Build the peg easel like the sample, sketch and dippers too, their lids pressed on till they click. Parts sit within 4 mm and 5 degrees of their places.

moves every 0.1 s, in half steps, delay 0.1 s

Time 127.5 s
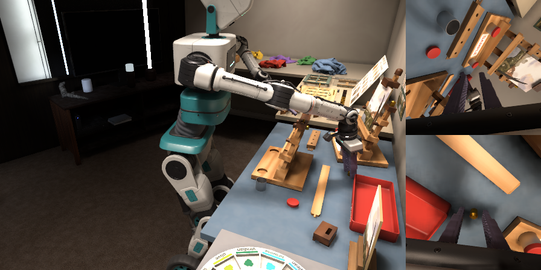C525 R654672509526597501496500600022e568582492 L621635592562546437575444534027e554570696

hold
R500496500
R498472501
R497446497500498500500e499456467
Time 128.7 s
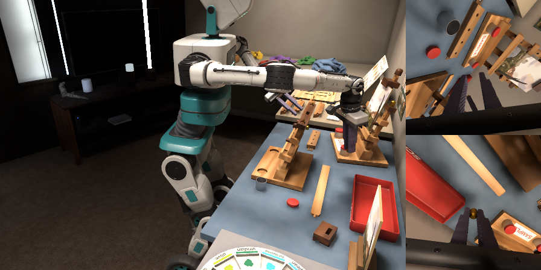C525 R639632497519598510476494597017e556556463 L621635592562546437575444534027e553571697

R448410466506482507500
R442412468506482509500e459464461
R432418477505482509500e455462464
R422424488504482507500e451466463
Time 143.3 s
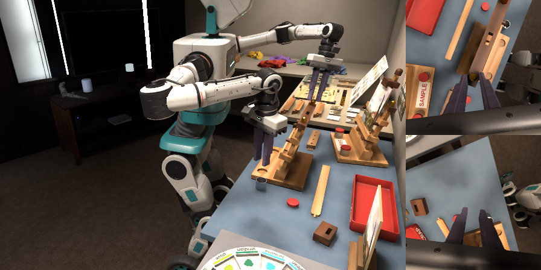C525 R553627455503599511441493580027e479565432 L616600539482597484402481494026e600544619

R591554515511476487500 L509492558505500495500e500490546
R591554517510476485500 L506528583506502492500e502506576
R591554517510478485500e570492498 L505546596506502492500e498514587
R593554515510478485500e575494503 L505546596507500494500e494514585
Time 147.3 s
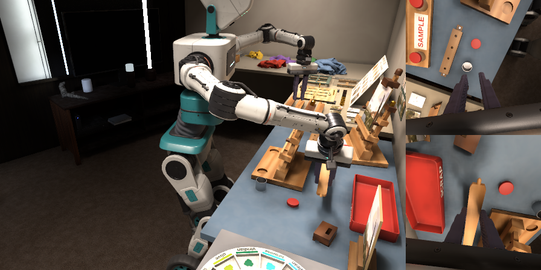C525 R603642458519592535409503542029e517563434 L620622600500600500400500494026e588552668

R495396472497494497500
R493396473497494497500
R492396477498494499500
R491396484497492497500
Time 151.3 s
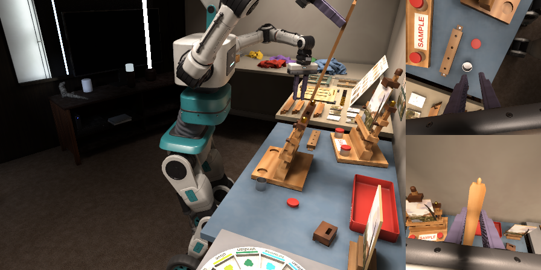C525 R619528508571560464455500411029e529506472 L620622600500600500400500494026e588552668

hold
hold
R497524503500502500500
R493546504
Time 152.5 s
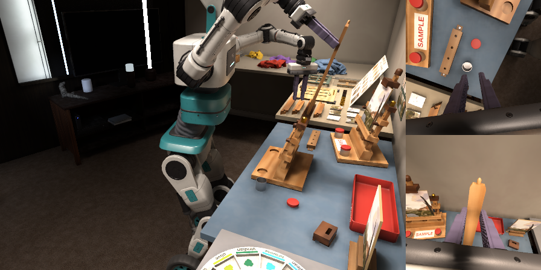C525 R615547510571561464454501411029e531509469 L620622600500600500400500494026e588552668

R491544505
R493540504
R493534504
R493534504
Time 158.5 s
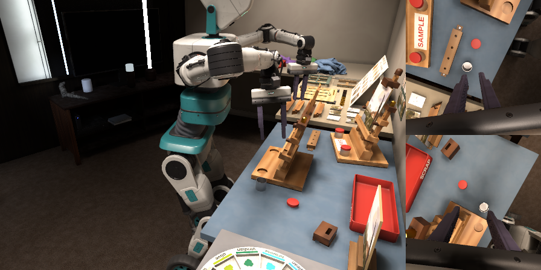C525 R563628486506599484403509523062e517544437 L620622600500600500400500494026e588552668

R478606504520528505500
R481606505520528505500
R483604505518528506500e491546490
R486588504514520505500
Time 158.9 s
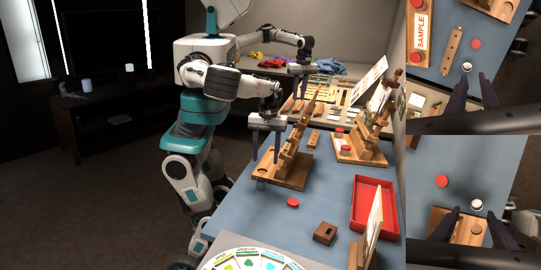C525 R559649487500600496409502542062e515556434 L620622600500600500400500494026e588552668

R494564502509510502500e497538497
R498536501e498530499
hold
R500500500
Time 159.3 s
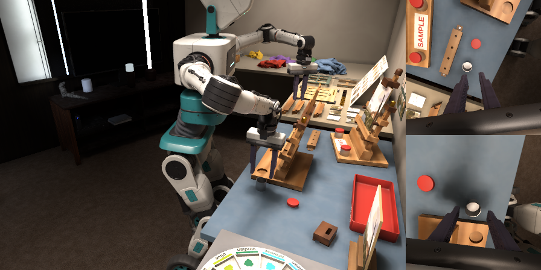C525 R558658487499600500411499546062e515562433 L620622600500600500400500494026e588552668

hold
R500502500
R501514498
R499530498499500498500
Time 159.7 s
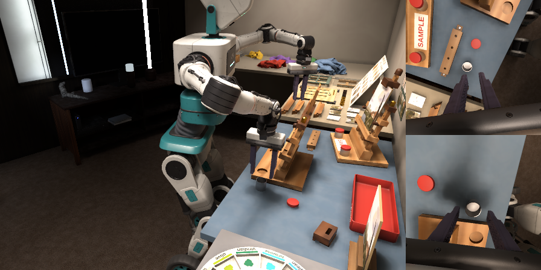C525 R558659487499600500411499546062e515563433 L620622600500600500400500494026e588552668

R500536500
R500534500
R500530500
R500528500
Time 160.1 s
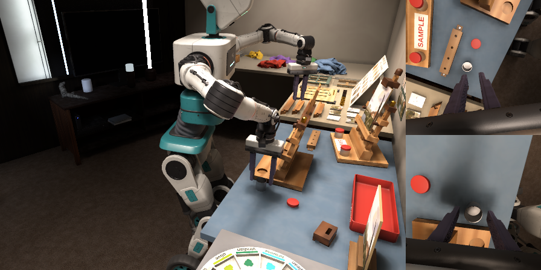C525 R558667487500600500411500546062e517566434 L620622600500600500400500494026e588552668

R500518500
hold
hold
R500498500500500500460
R500500500500500500460
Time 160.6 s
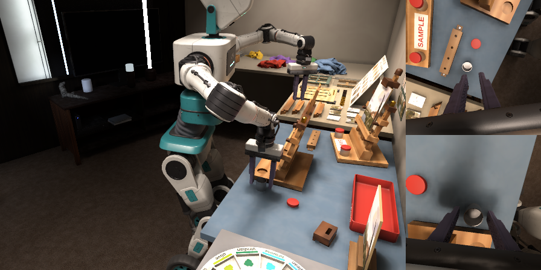C525 R558669487500600500411500546062e518567434 L620622600500600500400500494026e588552668

R500500500500500500460
hold
hold
R500500500500500500460
R500498500
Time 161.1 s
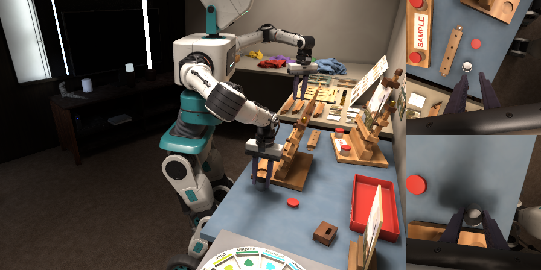C525 R558669487500600500411500546039e518567434 L620622600500600500400500494026e588552668

R501480502
R501456504500498500500
R496450516500488500500
R492456531500478500500
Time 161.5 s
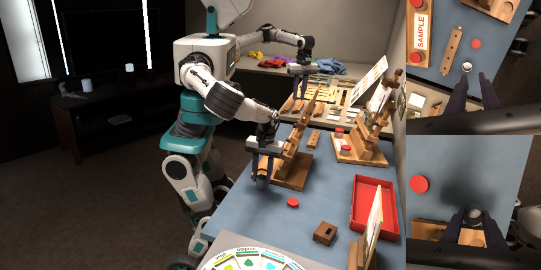C525 R558663488500600500410500544039e516564434 L620622600500600500400500494026e588552668

R489472544500472500500e532482512
R489490551500468500500
R489498553500466500500
R496498553500466500500
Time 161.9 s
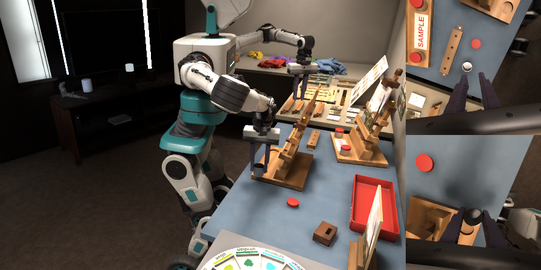C525 R555658498500600500403500523039e525562437 L620622600500600500400500494026e588552668

R518494551500466500500
R543494546500468500500
R542510534502476501500
R528528519502488499500
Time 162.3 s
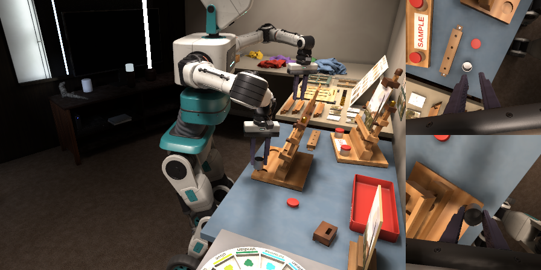C525 R561658508500600499400500498039e538562444 L620622600500600500400500494026e588552668

R512526507
R504510501499498498500 L500500500
hold
R500498500500500500500
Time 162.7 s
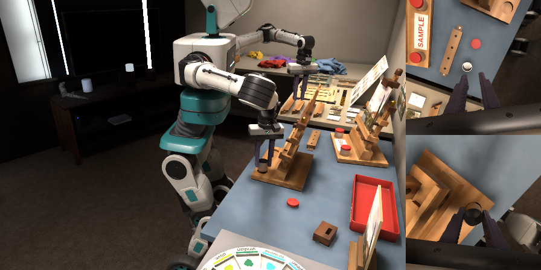C525 R563662510501600500400501494039e540564445 L620622600500600500400500494026e588552668

hold
R499504498
R499512498501500502500
R500516500
R500514500
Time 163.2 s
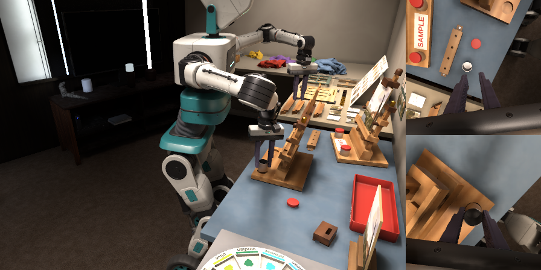C525 R563663510500600500400500495039e540565446 L620622600500600500400500494026e588552668

R500512500
R500512500
R500508500
hold
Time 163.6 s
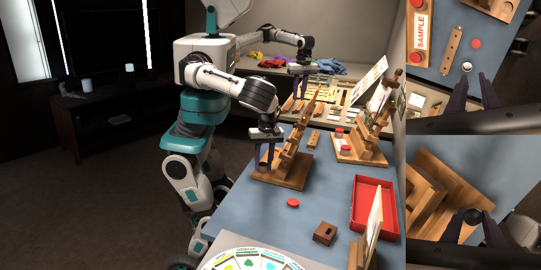C525 R563666510500600500400500495039e540566446 L620622600500600500400500494026e588552668

R498500501
hold
R500500500500500500515
hold
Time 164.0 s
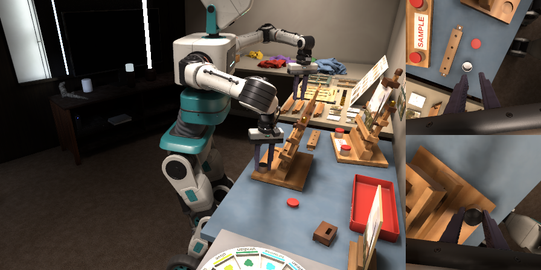C525 R563666510500600500400500495039e540567446 L620622600500600500400500494026e588552668

hold
hold
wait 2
L500502500500500500536
R500482500 L504516501500492500500
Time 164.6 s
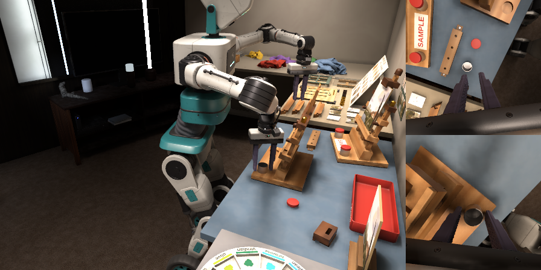C525 R563666510500600500400500495054e540567446 L620622600500600500400500494026e588552668

R498458501e492470494 L509538504500482500500e502508499
R496442493502502499500e477462485 L512558507500474500500e504522499
R493440483506502500500e455466473 L515568508500468500500e504532501
R484450455515504500500 L517572508500464500500e505526497
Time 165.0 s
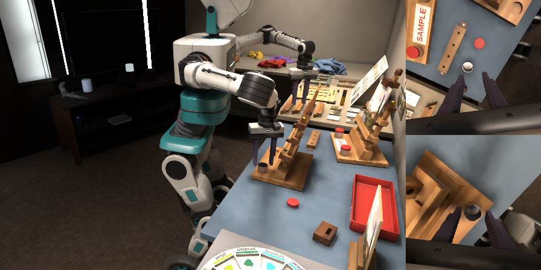C525 R563657509500600501400500495054e535560442 L622632601500600500402500479061e589557668

R474464426522506498500 L516572506499464498500e507528494
R466472412522506498500 L516572506499466498500e507532494
R465472408516504500500 L517574508499468498500
R465474406 L512570507500476500500
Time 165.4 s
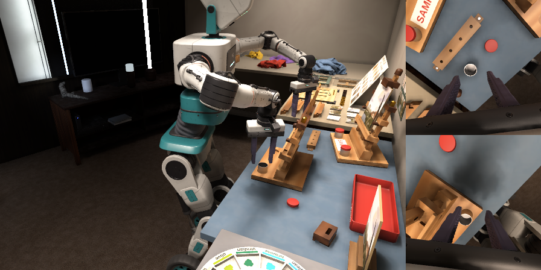C525 R556648490502598518400502500054e500561431 L626650603500600500413500451062e591563666

R465474402496500501500 L507556502500488500500
R466474397484496502500 L502532499
R466474397476494504500
R470478411476494504500 L500500500
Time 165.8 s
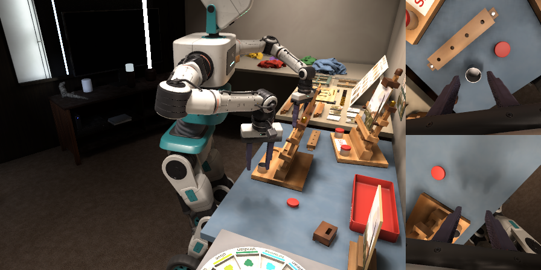C525 R549642471502599512400502498054e479565432 L627658603500600500416500446062e591567665

R477484430480496503500
R487490458486498502500
L500500500
hold
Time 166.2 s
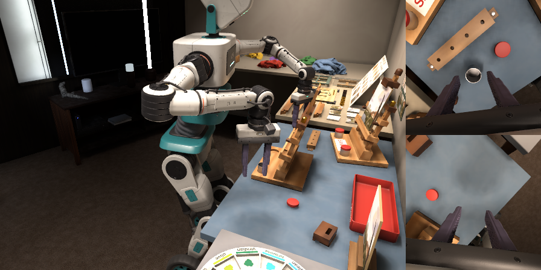C525 R545639459500600501400500495054e474566433 L627658603500600500416500446062e591567665

hold
L499518502
L499536502500498500500
L499540502e504510493
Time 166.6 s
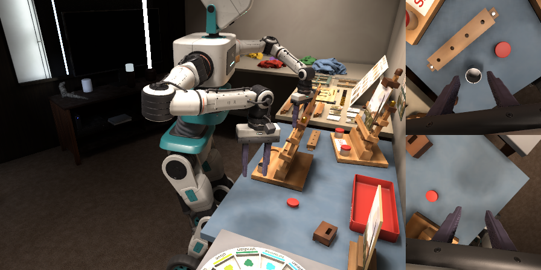C525 R545639459500600500400500495054e475566433 L627661604500600500416500446062e591569664

L500534500
L500528500
L500526500
L500516500
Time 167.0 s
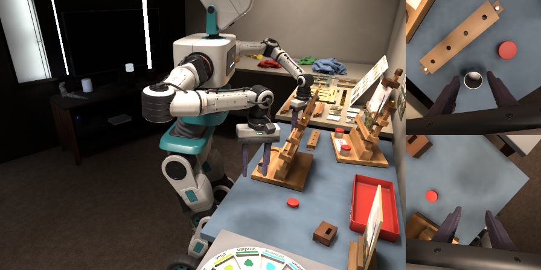C525 R545639459500600500400500495054e475567433 L627668604500600500416500445062e592571663

hold
hold
L500500500500500500460
L500500500500500500460
L500500500500500500460
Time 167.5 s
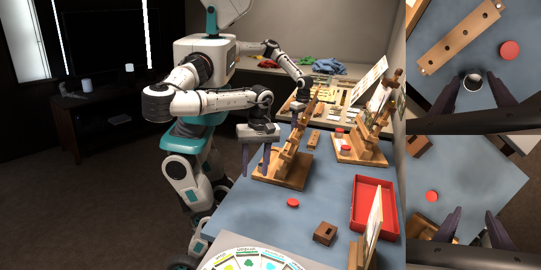C525 R545639459500600500400500495054e475567433 L627670604500600500416500445062e592571663

L500500500500500500460
L500500500500500500461
hold
L499486498
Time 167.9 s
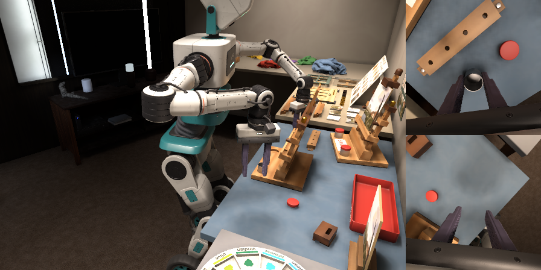C525 R545639459500600500400500495054e475567433 L627669604500600500416500445039e592571663

L497462497
L488448485500496500500
L470452465500488500500
L454466444500484500500
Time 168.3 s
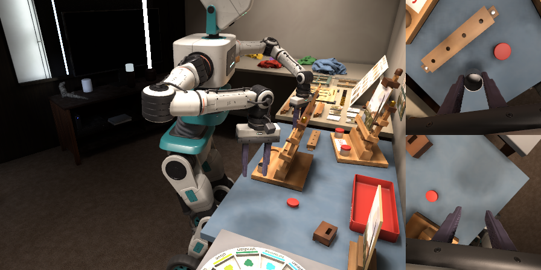C525 R545639459500600500400500495054e475567433 L623660600500600500419500442039e592568663

L444484428500480500500e521490461
L438494423500478500500e524492452
L436496422498478501500
L436496422499476502500
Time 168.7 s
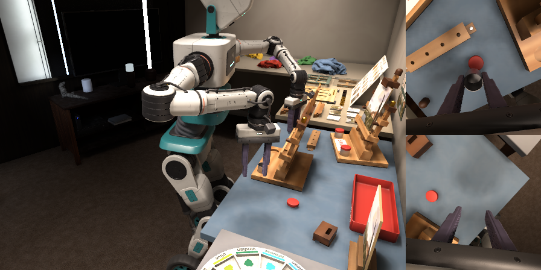C525 R545639459500600500400500495054e475567433 L610658583501600500429501430039e597567653

L435496420499476502500
L436496422500476500500
L436496422500476500500e517506423
L436498422498478501500e512506422
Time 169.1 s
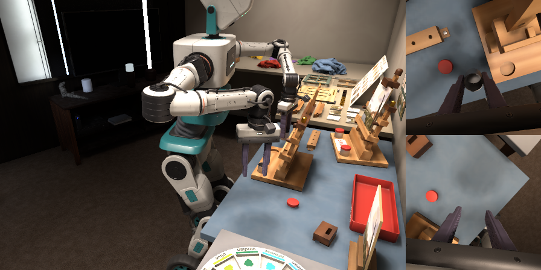C525 R545639459500600500400500495054e475567433 L596657566501600501443501418039e601568637

L438500423498478501500e508506421
L451510439498482501500
L470528465500488500500
L488530485
